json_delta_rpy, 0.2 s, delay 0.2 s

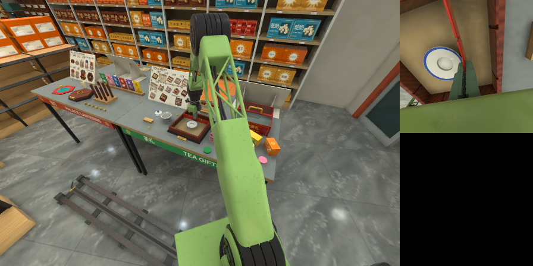R 894 -44 43, -1 -1 -100, 72 -69 0, 3. Base. Head -16 43. Camera 19 172 746, 70 -20 -69, -28 -96 0

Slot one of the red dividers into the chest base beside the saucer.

{"arm": {"position": {"x": -0.1, "y": 0.0, "z": -3.8}, "grip": 0.00}}
